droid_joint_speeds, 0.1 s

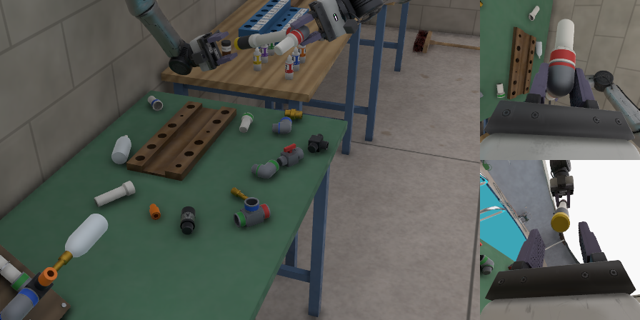R joints 0 56 -96 86 -129 -101 63, 132 -305 1097, 78 48 40, -31 -25 91, 53. L joints 36 1 -64 82 82 -47 21, 403 -228 1211, -17 -91 -38, -29 -32 90, 34. Torso joints 701. Base. Camera 1594 -946 1730, -77 35 -53, 43 90 -3

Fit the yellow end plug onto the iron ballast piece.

[0.01, 0.05, 0.00, 0.00, 0.00, -0.01, 0.02, 0.44, 0.01, -0.05, 0.00, -0.05, 0.01, 0.01, -0.02, 1.00, 0.000, 0.045, -0.046, 0.01]
